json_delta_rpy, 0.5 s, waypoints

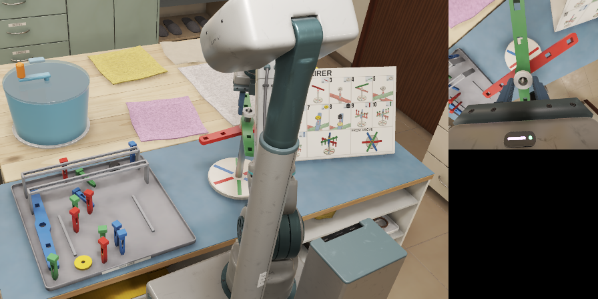R 513 -253 1083, 0 1 -100, -49 -87 -1, 39. Base. Camera -497 534 1901, 65 -46 -60, -51 -85 10

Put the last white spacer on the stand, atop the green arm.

{"arm": {"position": {"x": -0.2, "y": 0.2, "z": -22.6}, "grip": 0.24}}
